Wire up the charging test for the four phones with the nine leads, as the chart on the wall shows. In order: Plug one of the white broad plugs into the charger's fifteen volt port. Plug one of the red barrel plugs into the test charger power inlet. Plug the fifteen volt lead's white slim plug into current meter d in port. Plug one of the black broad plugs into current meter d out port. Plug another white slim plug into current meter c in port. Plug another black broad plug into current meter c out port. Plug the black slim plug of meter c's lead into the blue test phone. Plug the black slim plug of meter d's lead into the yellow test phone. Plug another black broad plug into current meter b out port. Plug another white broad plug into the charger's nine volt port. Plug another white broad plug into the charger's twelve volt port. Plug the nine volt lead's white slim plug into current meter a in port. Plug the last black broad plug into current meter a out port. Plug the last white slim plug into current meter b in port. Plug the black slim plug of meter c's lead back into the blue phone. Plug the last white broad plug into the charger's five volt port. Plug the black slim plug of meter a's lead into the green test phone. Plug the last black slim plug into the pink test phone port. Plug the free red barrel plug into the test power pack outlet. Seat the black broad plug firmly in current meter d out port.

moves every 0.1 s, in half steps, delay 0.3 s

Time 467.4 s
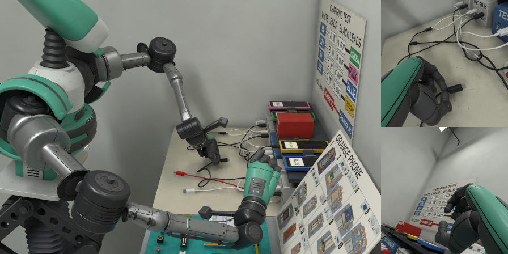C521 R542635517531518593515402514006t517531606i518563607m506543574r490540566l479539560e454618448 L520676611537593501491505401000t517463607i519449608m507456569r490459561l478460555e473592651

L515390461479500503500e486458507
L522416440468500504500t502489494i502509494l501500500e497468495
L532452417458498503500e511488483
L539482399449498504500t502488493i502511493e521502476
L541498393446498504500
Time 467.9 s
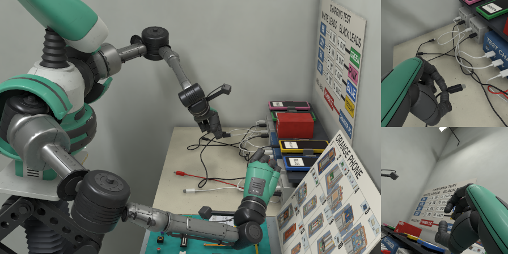C521 R542635517531518593515402514006t517531606i518563607m506543574r490540566l479539560e454618448 L522650604537593491492494401000t517463607i519449608m507456568r490459560l479460555e468582655

L541500393445498503500t502486492i502512492m500500499r500500499l500500499
L538504393445498503500
L544506396446498501500t502485491i502513491
L553506401449498501500
L555506421457498500500t503484490i503514490m500500499r500499499
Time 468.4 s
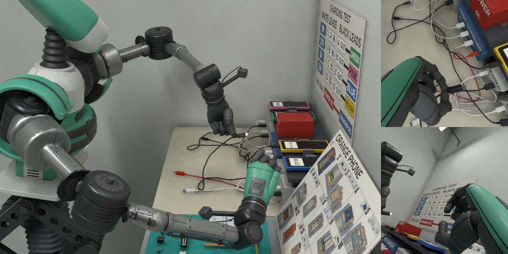C521 R542635517531518593515402514006t517531606i518563607m506543574r490540566l479539560e454618448 L532643577534582453495452413000t517463607i520449608m507456568r490458560l479459554e473583649

L550504445470500501500
L534502469483500501500t503483489i503515489m500500498l500500499
L515502489493500499500
Lt504482488i504516488r500500499
hold
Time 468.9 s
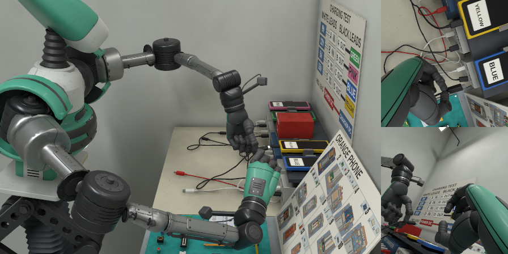C521 R542635517531519593515402514006t517531606i518563607m506543574r490540566l479539560e454618448 L545643553533558426498422438000t517462607i519449608m507456566r490458559l478459554e479590640

Lt503485491i503513491
Lt502488493i502510493m499500501
Lt502491495i502507495r500500501l501500501
L500502500t502495497i501504497m500500503r500501502l501500502
hold
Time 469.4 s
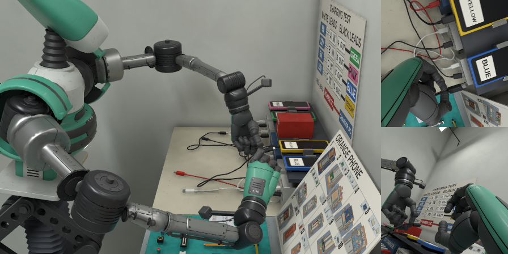C521 R542635517531518593515402514006t517531606i518563607m506543574r490540566l479539560e454618448 L547643551533555424498420441000t517462607i519449608m507456565r490458558l478460553e480591639

Lt501494497i501505497m500500503r500501503l500501502
hold
Lt502492496i501507496
L500502500499500502500
L504512498492500506500
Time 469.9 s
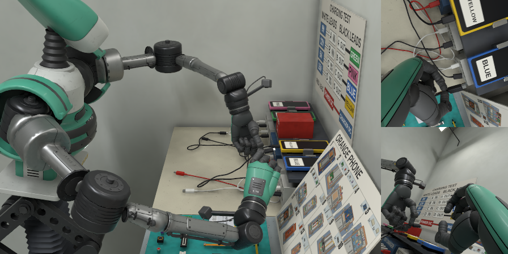C521 R542635517531518593515402514006t517531606i518563607m506543574r490540566l479539560e454618448 L547644551533555424498420440000t517463607i519449608m507456568r490459560l479460555e480591639

L507520498485502511500t502490495i502508495r500500499l501499500
L510524501482502511500
L510524501484502510500t502489494i502509494m500500499l501499499
L510520501485502508500e500514500
L508516499486502507500t502488493i502511493r500499499l500500499
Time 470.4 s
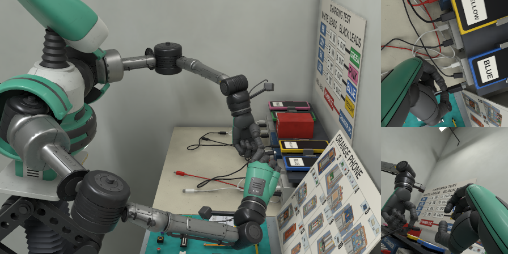C521 R542635517531518593515402514006t517531606i518563607m506543574r490540566l479539560e454618448 L547646551530553421501417445000t516463607i519449608m506456569r490459562l478460556e480594639

L508514499489502504500
L508514499492502503500t502487493i502512493m500500499
L508508499493502502500t502486492i502512492r500500499
L508506499
L506502500497500500500t503485491i503513491m500500499l500500499
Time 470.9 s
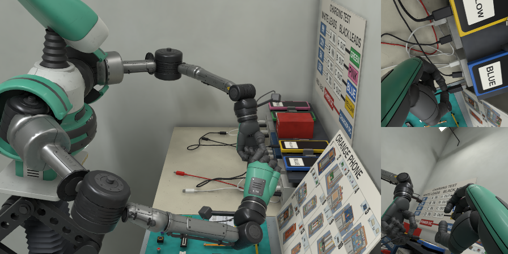C521 R542635517531518593515402514006t517531606i518563607m506543574r490540566l479539560e454618448 L550651550526544414507410456000t517463607i520449608m506456568r490459560l479460555e480599640

hold
Lt503484490i503514490r500499499
hold
Lt503483489i503515489m500500499l501499499
hold
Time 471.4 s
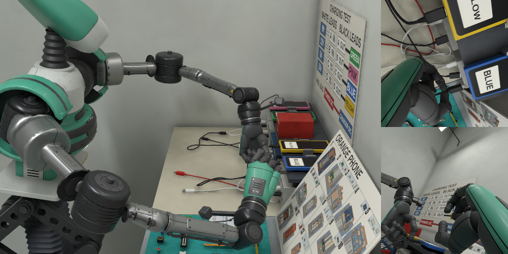C521 R542635517531518593515402514006t517531606i518563607m506543574r490540566l479539560e454618448 L552652550524541412507409460000t517462607i519449608m506456566r490459559l478460554e480601639

Lt503482488i503516488r500500499
hold
Lt503481488m500499499l500500499
Lt503484490i503514490
Lt502487492i502511492
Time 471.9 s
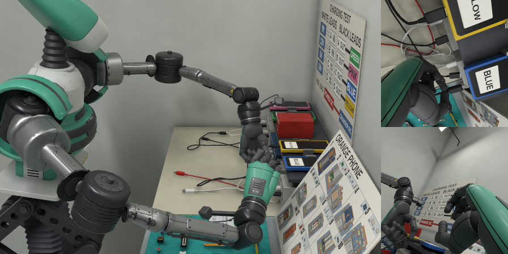C521 R542635517531518593515402514006t517531606i518563607m506543574r490540566l479539560e454618448 L552652550524541412507409460000t517462607i520449608m506456566r490458558l479459553e480600639

Lt502490495i502508495m500501501r500500501l500500501
L498500499t502493497i501506497m500501503r500501502l500501502
L498502496t502494497i501505497m500501504r500501503l500501503
L500502497
L504500498
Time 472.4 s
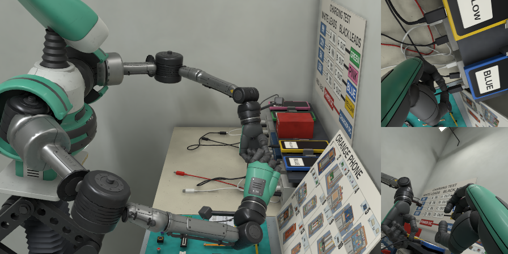C521 R542635517531518593515402514006t517531606i518563607m506543574r490540566l479539560e454618448 L552652550524541412507409460000t516463607i519449608m507455565r490458558l479459552e480600639

L506500500t502492496i502507496m500500501r500500501l501500501
L506500500
L506498500t502491495i501508495
L506498500
L506498502500502500500i498506496
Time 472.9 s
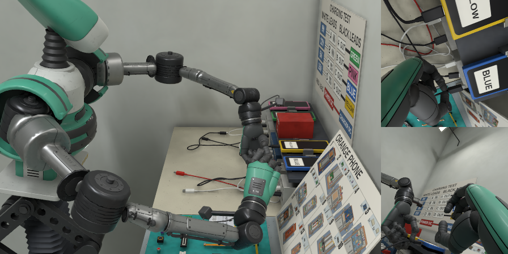C521 R542635517531518593515402514006t517531606i518563607m506543574r490540566l479539560e454618448 L552653550524541412507409460000t517463607i520449608m507456569r490459561l478460555e480601638

L506498502t503495497i501505496
L507496501500502500500
hold
hold
Li501505497m500500501r500500501l500500501
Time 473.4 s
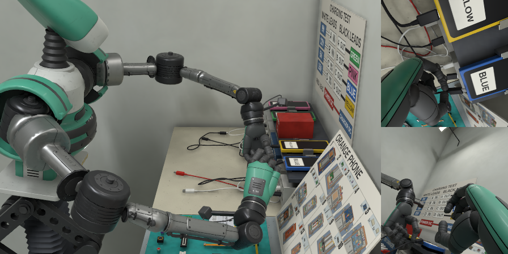C521 R542635517531518593515402514006t517531606i518563607m506543574r490540566l479539560e454618448 L554652550524541412507409460000t516462607i522449608m507457569r490459561l479460556e481601637

hold
Lr499500500
L494498500l500500499
L489498501m500500499
L485498503
L486500501
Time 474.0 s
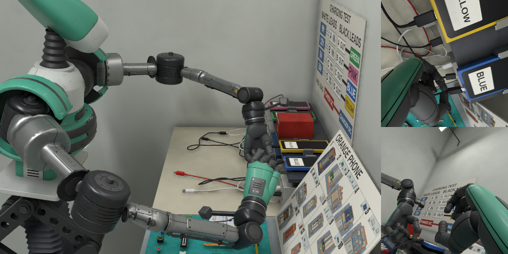C521 R542635517531518593515402514006t517531606i518563607m506543574r490540566l479539560e454618448 L554652550523541412507409459000t515463607i519449608m507457570r490459562l479460556e481601636

L489500501
hold
hold
L500500500500502503500
L500498500501506508500
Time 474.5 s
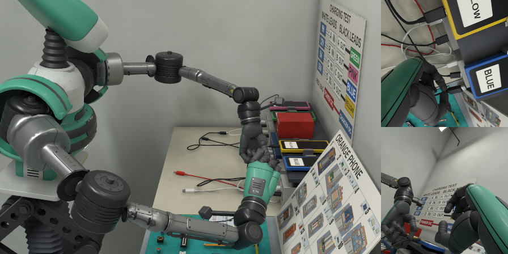C521 R542635517531518593515402514006t517531606i518563607m506543574r490540566l479539560e454618448 L551652550523541412507409459000t515463607i519449608m507457569r490459562l479460556e480601639

L500496500501510517500
L502496501500512521500
L499496502497514521500
L499496502497512521500
L500498503497510519500
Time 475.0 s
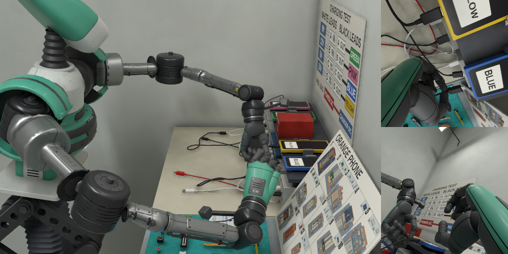C521 R542635517531518593515402514006t517531606i518563607m506543574r490540566l479539560e454618448 L551652550515543411512410458000t515463607i519449608m507457569r490459562l479460556e481601636

L504498501498506511500
L508498499t502493497i501506496m500499499r500500499
hold
Lt503491496i502507496m500499498r500499498l500500498
hold
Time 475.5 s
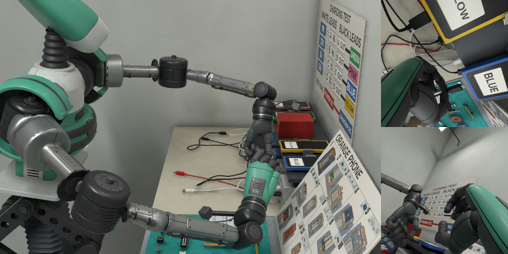C521 R542635517531519593515402514006t517531606i518563607m506543574r490540566l479539560e454618448 L551652551500543410523412459000t516463607i519449608m507457569r490459562l479460556e484602628

Lt502490495i501508494m500500498r500499498l500499498
hold
Lt502491495i497506496m500500498r500500498
Li499508495l501500499
Lt503490495i500509494
